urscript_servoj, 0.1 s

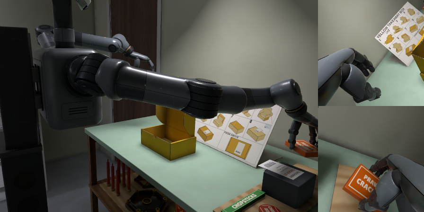R joints 57 63 -56 65 57 -56 45, 734 -480 935, -1 -2 -100, 91 -41 0, 70, tips 17 5 124, 28 92 127, 6 90 125, -16 90 121. L joints 52 119 -42 137 96 -34 27, 514 269 1117, 19 -9 -98, -91 37 -20, 40, tips 17 -19 124, 26 -75 125, 6 -75 124, -15 -75 121. Torso joints 632. Base. Camera -138 -884 1261, 53 82 -23, 84 -54 2
servoj([0.9939, 1.0959, -0.9769, 1.1261, 0.9885, -0.9827, 0.7785]) # right
rq_move(70) # right
set_thumb([0.017, 0.005, 0.124]) # right
set_index([0.028, 0.092, 0.127]) # right
set_middle([0.006, 0.090, 0.125]) # right
set_ring([-0.016, 0.090, 0.121]) # right
servoj([0.9053, 2.0838, -0.7401, 2.3989, 1.6792, -0.5993, 0.4720]) # left
rq_move(149) # left
set_thumb([0.017, -0.019, 0.124]) # left
set_index([0.026, -0.075, 0.125]) # left
set_middle([0.006, -0.075, 0.124]) # left
set_ring([-0.015, -0.075, 0.121]) # left
set_torso([0.632])
set_base([0.000, 0.000, 0.0000])

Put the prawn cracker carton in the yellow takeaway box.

servoj([0.9948, 1.0949, -0.9770, 1.1247, 0.9897, -0.9830, 0.7770]) # right
rq_move(110) # right
set_thumb([0.016, 0.021, 0.123]) # right
set_index([0.028, 0.091, 0.127]) # right
set_middle([0.006, 0.080, 0.124]) # right
set_ring([-0.017, 0.087, 0.121]) # right
set_thumb([0.017, -0.018, 0.124]) # left
set_ring([-0.015, -0.076, 0.121]) # left
set_base([0.000, 0.000, -0.0002])
